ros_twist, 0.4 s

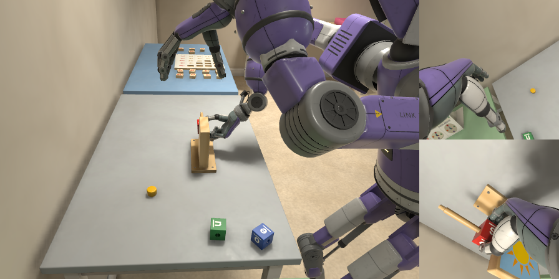R 507 -346 108, 100 -1 -4, -4 -1 -100, 37, tips 16 20 124, 24 72 125, 7 72 125, -10 43 55. L 555 23 451, 0 0 -100, -100 0 0, 96, tips 15 12 123, 21 -106 124, 4 -106 125, -13 -107 122. Base. Camera 569 606 655, -8 -84 -53, -100 7 4

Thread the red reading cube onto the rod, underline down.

right_twist: {linear: {x: 0.000, y: 0.015, z: -0.002}, angular: {x: 0.00, y: 0.00, z: 0.00}}
right_gripper: {position: 0.024}
right_thumb: {thumb_x: -0.002, thumb_y: -0.043, thumb_z: 0.011}
right_index: {index_x: 0.004, index_y: 0.021, index_z: 0.005}
right_middle: {middle_x: 0.000, middle_y: 0.019, middle_z: 0.007}
right_ring: {ring_x: 0.000, ring_y: 0.000, ring_z: 0.000}
left_twist: {linear: {x: 0.000, y: 0.000, z: 0.000}, angular: {x: 0.00, y: 0.00, z: 0.00}}
left_gripper: {position: 0.096}
left_thumb: {thumb_x: 0.000, thumb_y: 0.000, thumb_z: 0.000}
left_index: {index_x: 0.000, index_y: 0.000, index_z: 0.000}
left_middle: {middle_x: 0.000, middle_y: 0.000, middle_z: 0.000}
left_ring: {ring_x: 0.000, ring_y: 0.000, ring_z: 0.000}
cmd_vel: {linear: {x: 0.000, y: 0.000}, angular: {z: 0.000}}
